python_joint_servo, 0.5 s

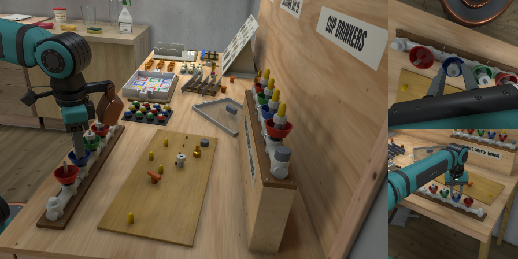R joints 6 -21 119 0 82 -36, 436 -38 96, 0 0 -100, -51 86 0, 35. Camera 729 -625 496, -3 88 -48, 100 6 6
arm.servo_j([0.100, -0.370, 2.079, -0.003, 1.433, -0.632])
arm.gripper.move(0.035)

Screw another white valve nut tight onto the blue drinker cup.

arm.servo_j([0.102, -0.371, 2.079, 0.000, 1.430, -0.527])
arm.gripper.move(0.017)
